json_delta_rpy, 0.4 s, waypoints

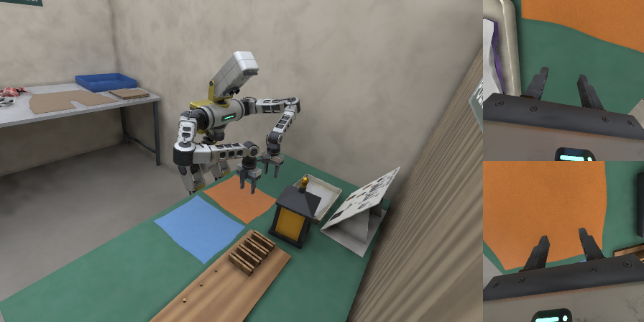R 417 -173 908, 9 0 -100, 100 -1 9, 52. L 418 33 907, 10 1 -100, -100 2 -10, 52. Base. Camera 915 -967 1596, -50 71 -50, 77 63 13

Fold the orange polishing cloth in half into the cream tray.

{"right": {"position": {"x": -45.5, "y": -76.1, "z": -29.6}, "rotation": {"roll": -0.1, "pitch": 5.0, "yaw": -0.6}}, "left": {"position": {"x": -41.9, "y": -76.1, "z": -29.1}, "rotation": {"roll": -0.4, "pitch": 5.2, "yaw": -1.0}}, "base": {"forward": -0.1, "left": 0.0, "turn_left": 0.0}}
